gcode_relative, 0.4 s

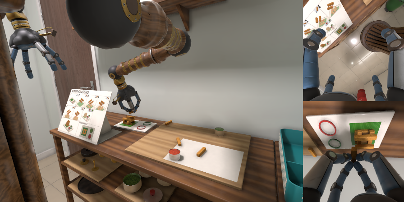R 771 30 117, 43 -14 -89, 81 50 31, 13, tips 0 -20 177, 20 2 177, 0 13 174, -13 0 174. L 367 282 404, 9 -16 -98, -25 -96 14, 195, tips 0 110 179, 110 0 179, 0 -110 179, -110 0 179. Camera -202 -402 411, 93 29 -23, 28 -96 -6

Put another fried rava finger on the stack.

T1 G91 G1 X1.5 Y15.3 Z-7.0 A0.0 B-0.2 C2.6 S0.6
T1 M100 (index) -1.1 -0.6 0.2
T2 G91 G1 X-0.1 Y0.0 Z0.0
